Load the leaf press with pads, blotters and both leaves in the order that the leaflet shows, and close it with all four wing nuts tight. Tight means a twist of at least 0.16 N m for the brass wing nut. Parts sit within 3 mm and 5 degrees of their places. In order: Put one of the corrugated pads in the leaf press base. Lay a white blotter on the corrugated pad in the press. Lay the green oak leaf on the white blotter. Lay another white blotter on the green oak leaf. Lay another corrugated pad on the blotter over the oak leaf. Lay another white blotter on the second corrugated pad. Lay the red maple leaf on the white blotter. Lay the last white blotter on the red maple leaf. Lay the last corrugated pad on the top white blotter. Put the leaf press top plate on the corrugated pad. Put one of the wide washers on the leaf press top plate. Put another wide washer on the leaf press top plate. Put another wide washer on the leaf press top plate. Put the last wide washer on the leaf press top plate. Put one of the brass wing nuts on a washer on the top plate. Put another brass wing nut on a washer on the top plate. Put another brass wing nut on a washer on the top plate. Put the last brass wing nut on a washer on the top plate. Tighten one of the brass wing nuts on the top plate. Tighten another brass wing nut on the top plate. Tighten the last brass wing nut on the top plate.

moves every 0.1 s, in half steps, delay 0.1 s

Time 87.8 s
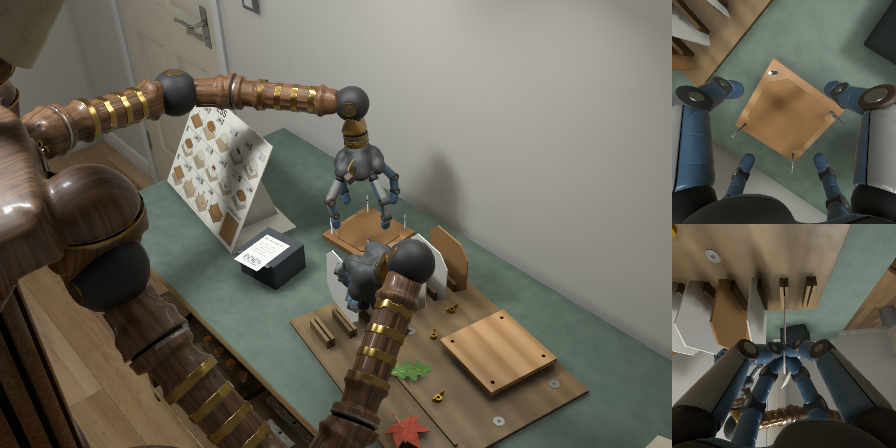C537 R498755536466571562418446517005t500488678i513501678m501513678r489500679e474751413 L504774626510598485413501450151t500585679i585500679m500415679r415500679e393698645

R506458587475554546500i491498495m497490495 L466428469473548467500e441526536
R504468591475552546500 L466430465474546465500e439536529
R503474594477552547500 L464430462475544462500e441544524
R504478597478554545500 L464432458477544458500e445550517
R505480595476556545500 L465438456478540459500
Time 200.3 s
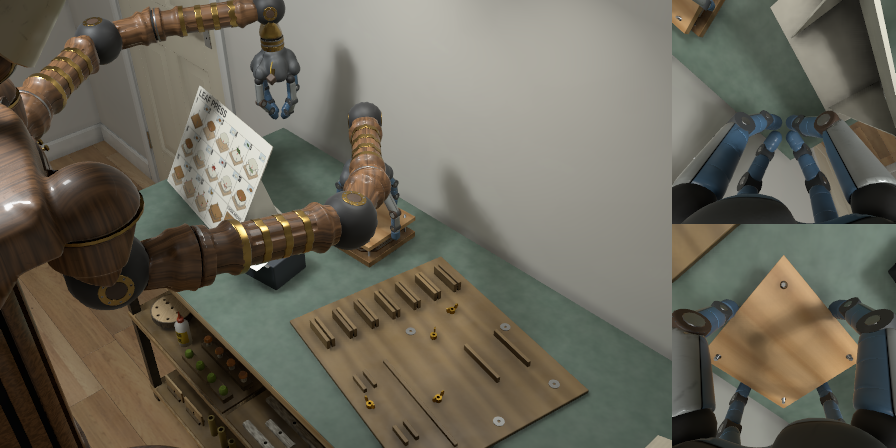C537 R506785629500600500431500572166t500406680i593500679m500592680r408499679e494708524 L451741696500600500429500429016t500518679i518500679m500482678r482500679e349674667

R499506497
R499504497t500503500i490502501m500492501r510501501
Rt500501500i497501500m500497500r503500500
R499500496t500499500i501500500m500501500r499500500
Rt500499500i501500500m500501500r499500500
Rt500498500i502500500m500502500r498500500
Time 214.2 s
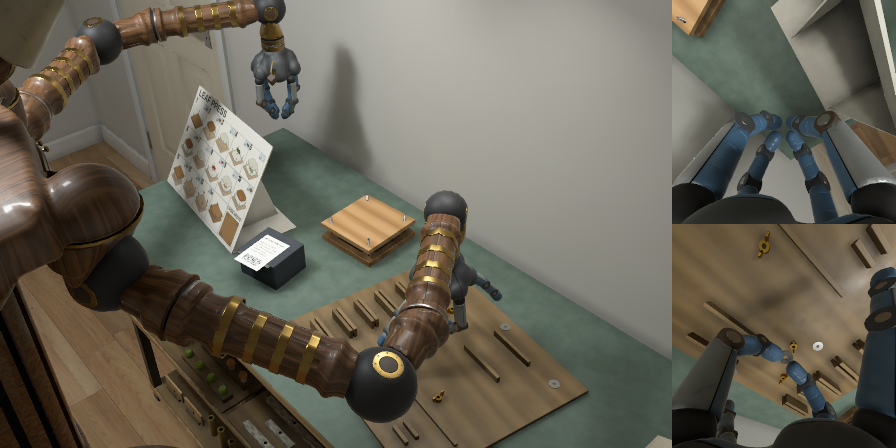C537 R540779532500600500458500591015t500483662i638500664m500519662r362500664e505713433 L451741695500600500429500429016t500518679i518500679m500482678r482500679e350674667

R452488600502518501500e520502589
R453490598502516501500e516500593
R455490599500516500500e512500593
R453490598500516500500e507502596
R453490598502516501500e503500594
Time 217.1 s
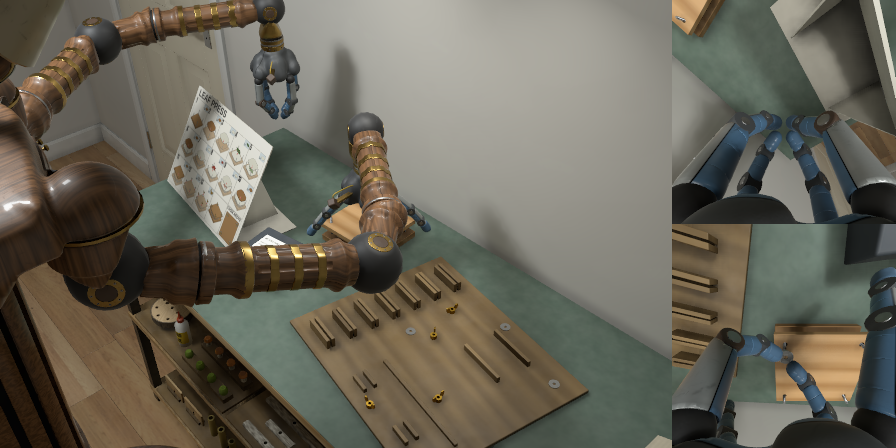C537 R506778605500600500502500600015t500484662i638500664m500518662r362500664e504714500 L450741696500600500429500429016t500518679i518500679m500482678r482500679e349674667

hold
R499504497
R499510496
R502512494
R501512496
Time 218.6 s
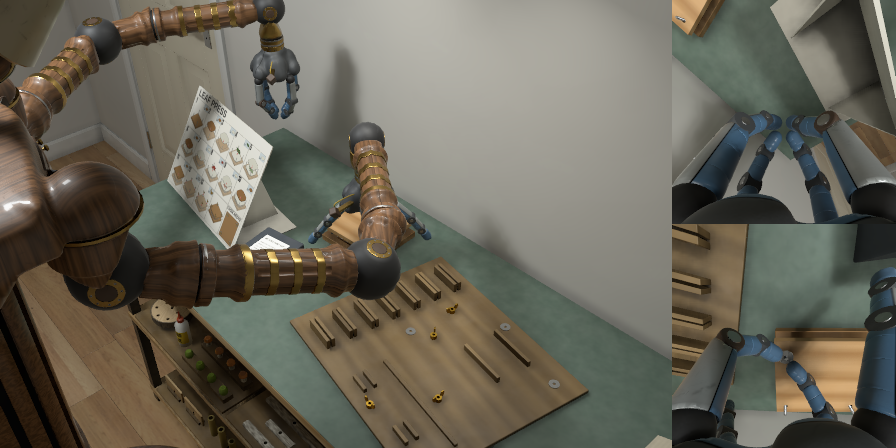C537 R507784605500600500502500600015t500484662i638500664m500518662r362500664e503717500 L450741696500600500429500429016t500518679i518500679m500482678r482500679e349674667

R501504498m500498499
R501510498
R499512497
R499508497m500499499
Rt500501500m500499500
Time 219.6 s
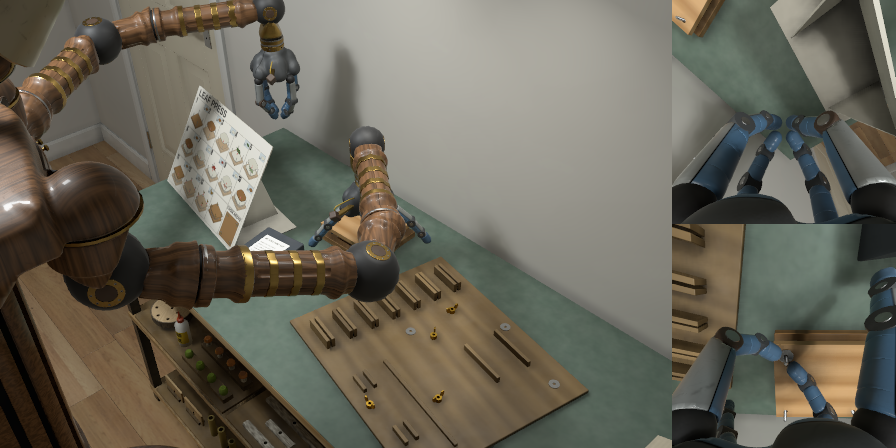C537 R507786605500600500502500600020t500481662i638500664m500520662r362500664e503718500 L450741696500600500429500429016t500518679i518500679m500482678r482500679e349674667

Ri506500495r494500495
Rm500502501r496500497
Ri504500496r498500498
Ri502500498
Rt500499501i502500498
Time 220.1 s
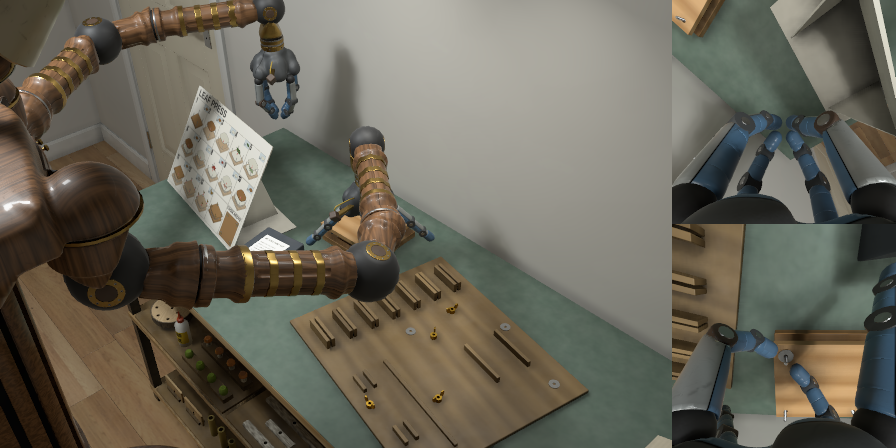C537 R507786605500600500502500600031t500475662i644500659m500526663r355500658e503718500 L450741696500600500429500429016t500518679i518500679m500482678r482500679e349674667

Ri504500497r496500496
Rr495500496
Ri502500498
hold
Rr499500499
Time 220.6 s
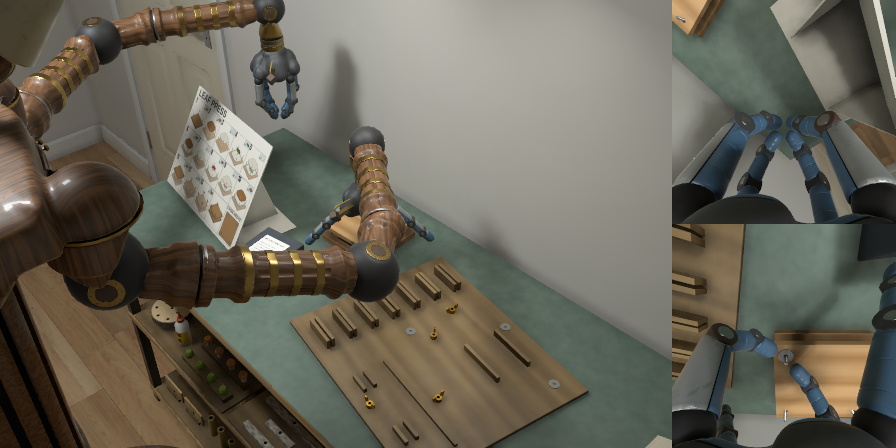C537 R507786605500600500502500600032t500474663i646500657m500526663r354500658e503718500 L450741696500600500429500429016t500518679i518500679m500482678r482500679e349674667

R501494498
R499476497
R503456492
R528452463e517474476
R555462432e523478447
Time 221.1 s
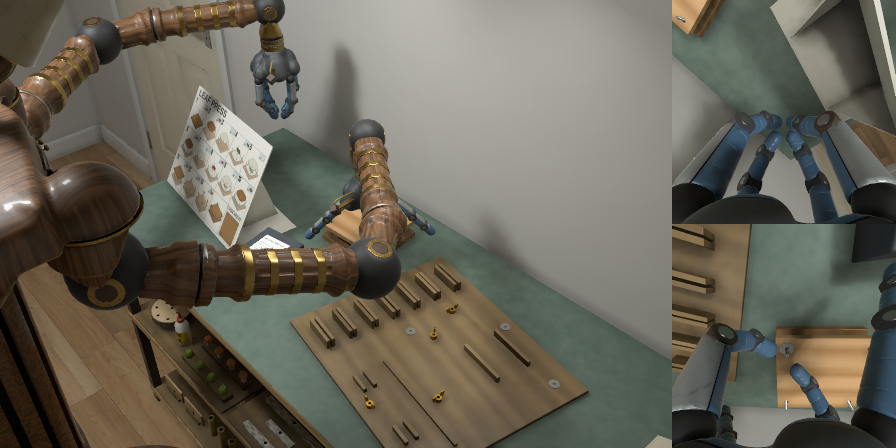C537 R507780604500600500502500600032t500474663i646500657m500526663r354500657e504716499 L450741696500600500429500429016t500518679i518500679m500482678r482500679e349674667

R570476414e521490433
R571484412e516496431
R571490412e512496434
R570494414e509496438
R570498414e507498439
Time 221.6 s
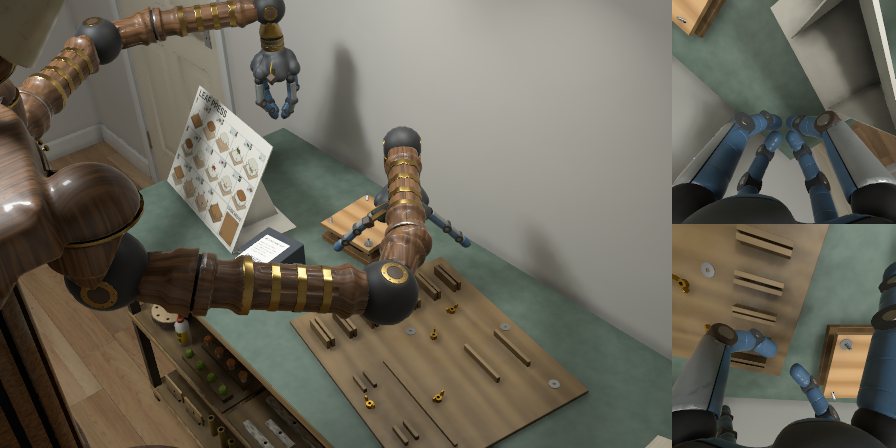C537 R527775581500600501502499600032t500474663i646500657m500526663r354500657e509713480 L451741695500600500429500429016t500518679i518500679m500482678r482500679e349674667

R570500414e505498444
R571502412498500499500e502498446
R571504412e501496449
R568504414e498496451
R568506416e498498457
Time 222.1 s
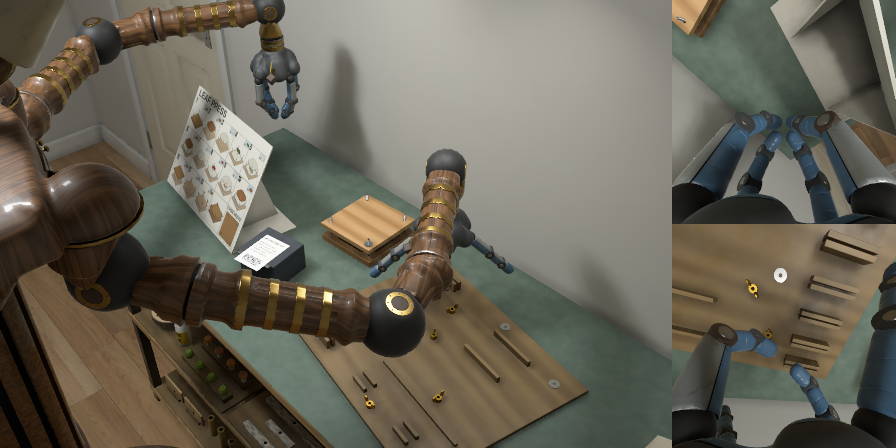C537 R546776558500600500501500600032t500474663i646500657m500526663r354500657e510712461 L451741695500600500429500429016t500518679i518500679m500482678r482500679e349674667

R568508416e497498461
R568508416e497496465
R570508414e496496469
R568512414e497498473
R568514416e497496478
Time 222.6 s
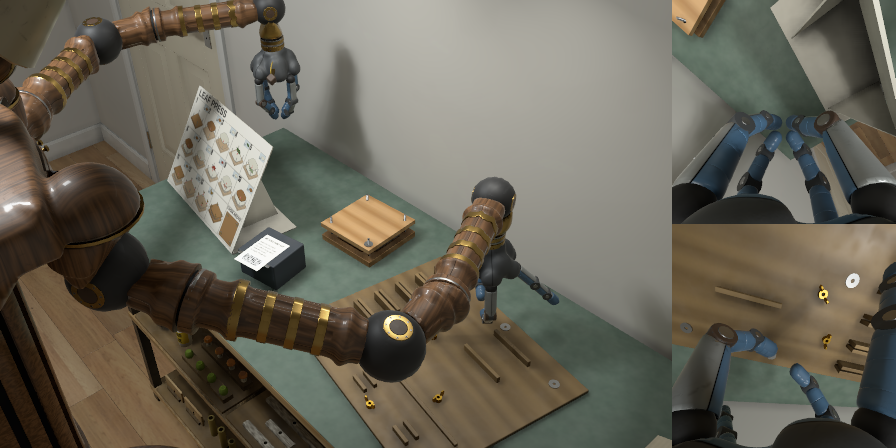C537 R566779535499600500501500600032t500474663i646500657m500526663r354500657e509712448 L451741695500600500429500429016t500518679i518500679m500482678r482500679e349674667

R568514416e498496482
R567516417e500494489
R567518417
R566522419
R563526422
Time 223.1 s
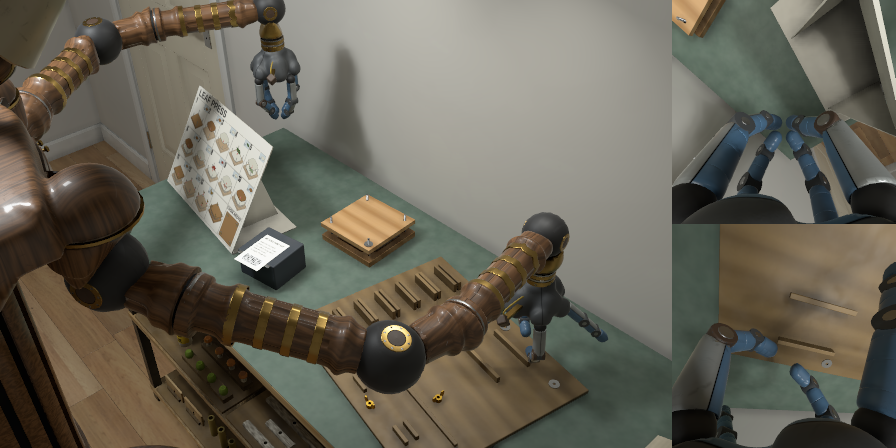C537 R585784512499600500501500600032t500474663i646500657m500526663r354500657e508710442 L451741695500600500429500429016t500518679i518500679m500482678r482500679e349674667

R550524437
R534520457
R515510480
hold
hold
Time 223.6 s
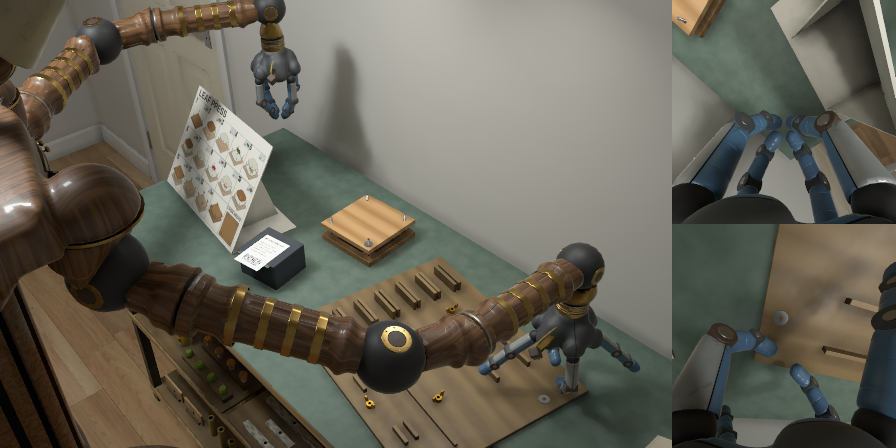C537 R596790500499600500501500600032t500474663i646500657m500526663r354500657e508712443 L451741695500600500429500429016t500518679i518500679m500482678r482500679e349674667

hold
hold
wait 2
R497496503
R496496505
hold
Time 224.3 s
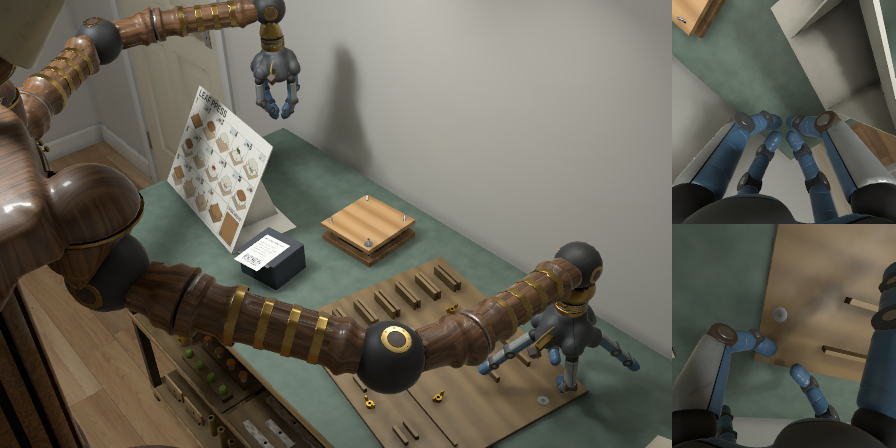C537 R596790501500600500502500600032t500474663i646500657m500526663r354500657e508712443 L451741695500600500429500429016t500518679i518500679m500482678r482500679e349674667

hold
R496498499
R493496495
R478490473e493496470
R460484450500498500500e484498437
R459492448
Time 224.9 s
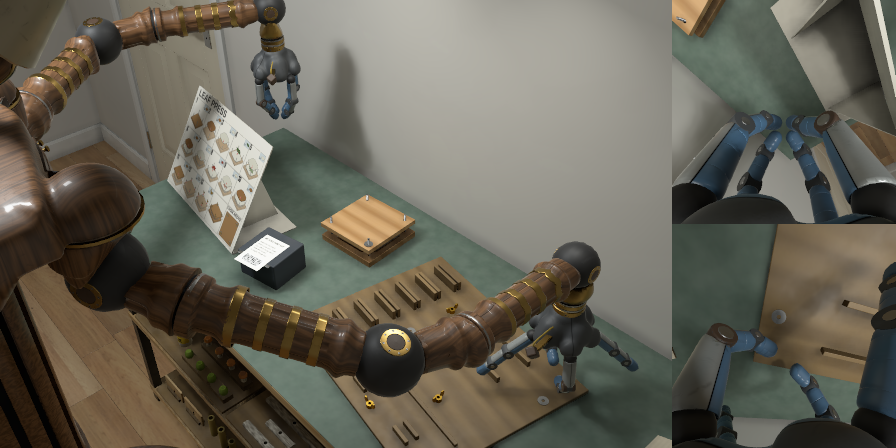C537 R594789499500600500501500600032t500474663i646500657m500526663r354500657e507711439 L451741695500600500429500429016t500518679i518500679m500482678r482500679e349674667

R469506462
R483510481
R493504495
hold
hold
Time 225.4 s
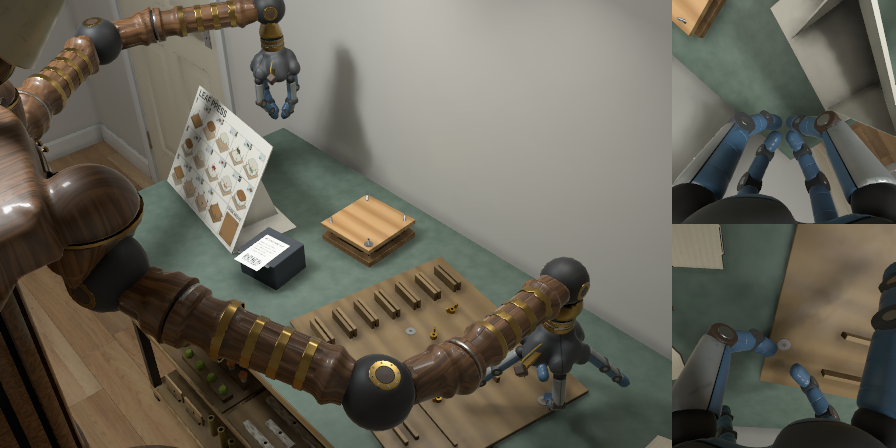C537 R588790490500600500501500600032t500474663i646500657m500526663r354500657e503714428 L451741695500600500429500429016t500518679i518500679m500482678r482500679e350674667

hold
hold
hold
R496516499
R496534499
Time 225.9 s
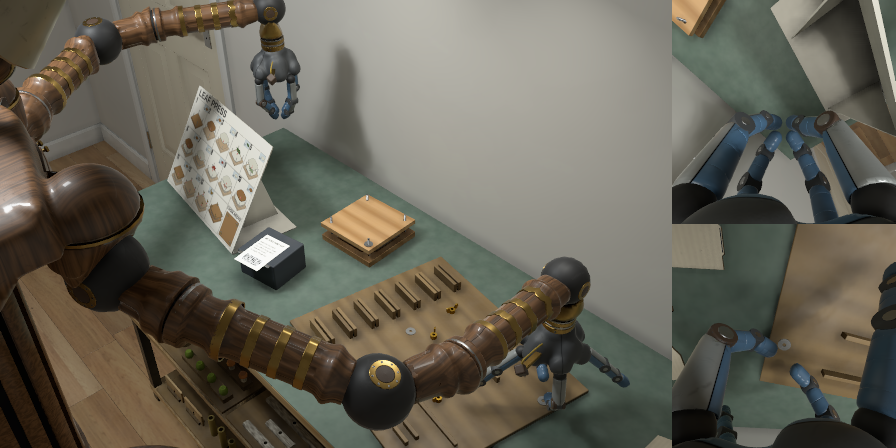C537 R588790490500600500501500600032t500474663i646500657m500526663r354500657e503714428 L451740695500600500429500429016t500518679i518500679m500482678r482500679e349674667

R496534499
R498522499
R496514499
R496510501
hold
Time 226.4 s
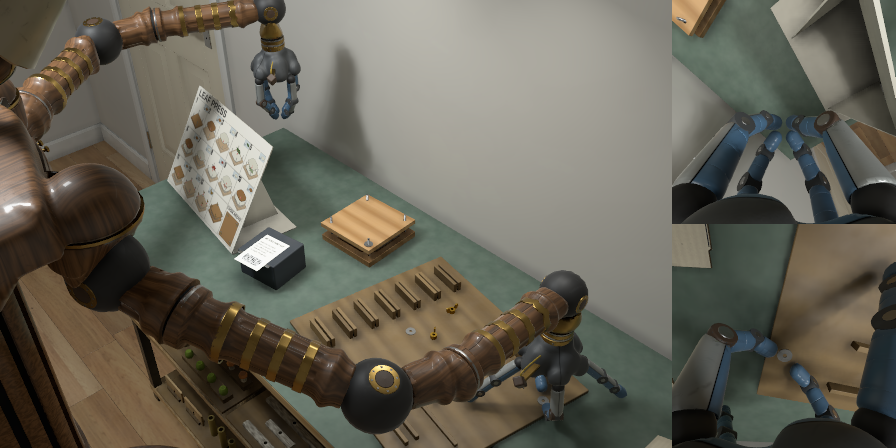C537 R588797490500600500501500600032t500474663i646500657m500526663r354500657e502718429 L451741695500600500429500429016t500518679i518500679m500482678r482500679e349674667

hold
Rt500503500m500497500
R498500499t500505500m500495500
Rt500505500
Rt500505500m500495500
Rt500504500m500496500
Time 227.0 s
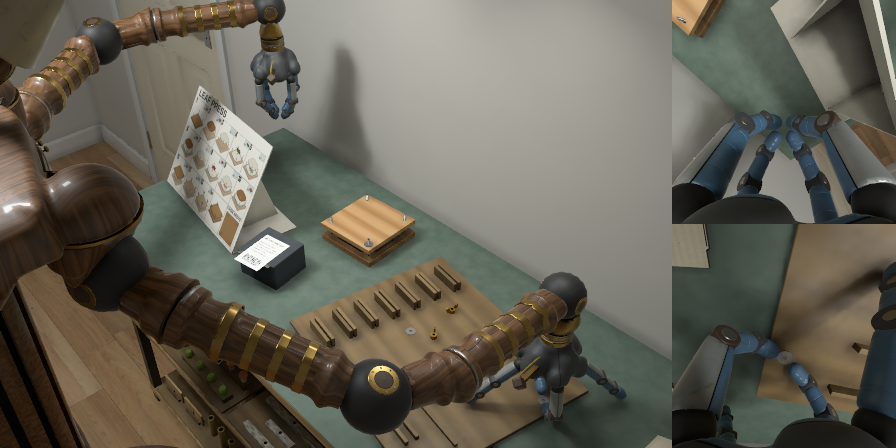C537 R588798490500600500501500600023t500479663i646500657m500522662r354500657e502718429 L451741695500600500429500429016t500518679i518500679m500482678r482500679e350674667

Rt500504500m500496500
Rt500504501m500496501
Rt500504501m500496501
Rt500499500m500499500
Rt500500498i497500503m500499498r503500502
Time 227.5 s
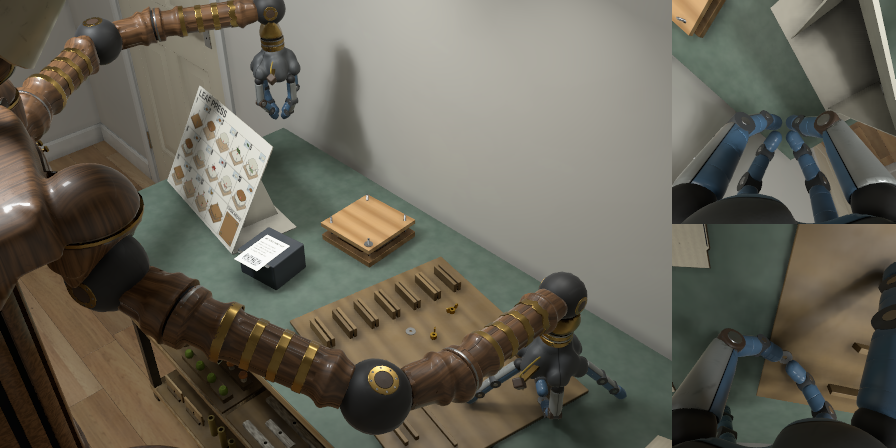C537 R588798490500600500501500600013t500484664i646500657m500517663r354500657e502718429 L451741695500600500429500429016t500518679i518500679m500482678r482500679e350674667

Ri495500505r504500504
Rt500502499m500498499r505500505
Ri498500502r505500504
Rr502500501
hold
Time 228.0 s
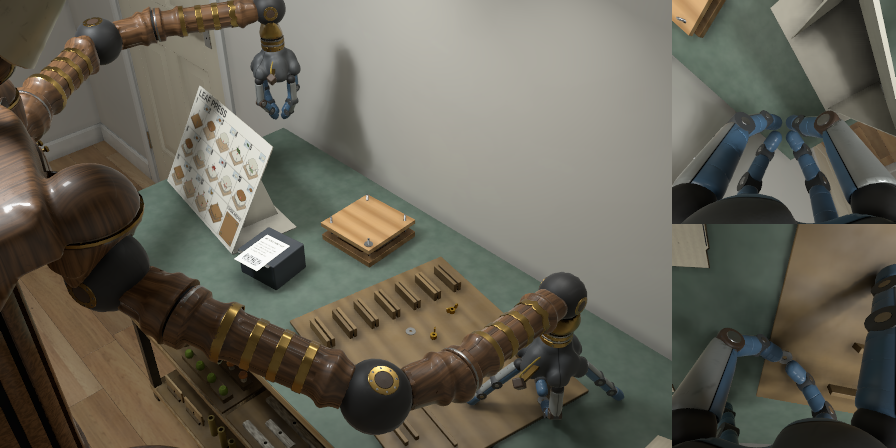C537 R588798490500600500501500600014t500484662i642500661m500517662r359500662e502718429 L451741695500600500429500429016t500518679i518500679m500482678r482500679e350674667

hold
hold
R498494499
R498486499
R497476501
R494466506500498500500e509480505
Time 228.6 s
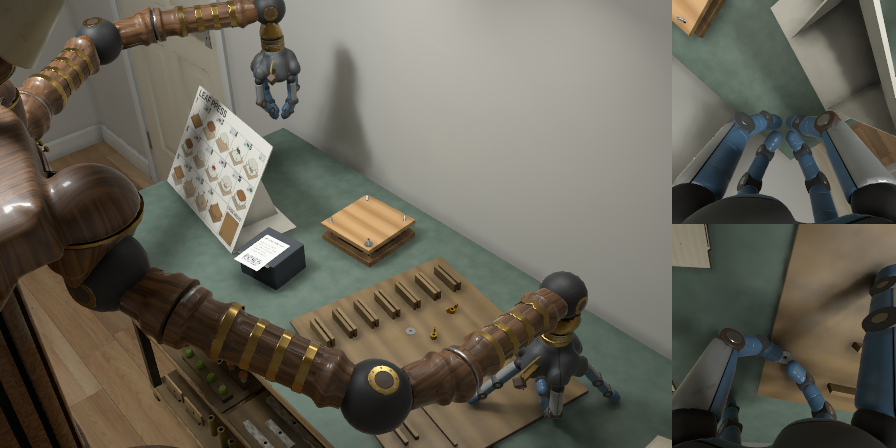C537 R588797490500600500501500600014t500484663i642500662m500517663r364500666e502718429 L451741695500600500429500429016t500518679i518500679m500482678r482500679e350674667

R480458538500488500500e512480515
R468454574500474500500e515480529
R461458594500468500500e520482541
R457466597500468500500e520486547
R458474597500468500500e519490553
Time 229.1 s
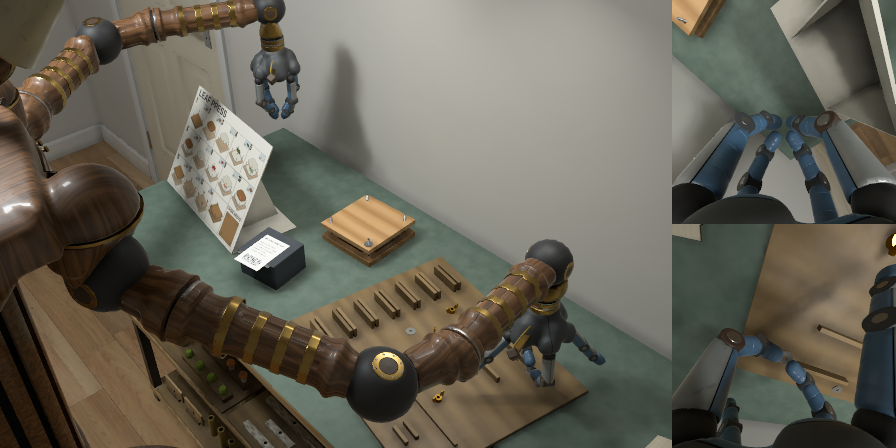C537 R582787503500600500485500599014t500484663i642500662m500517663r364500666e505712432 L451741695500600500429500429016t500518679i518500679m500482678r482500679e349674667

R457476597500468500500e518490557
R458478597501468503500e517490561
R457480599501468503500e517492567
R457482599500468500500e515492571
R457484599500468500500e511494572
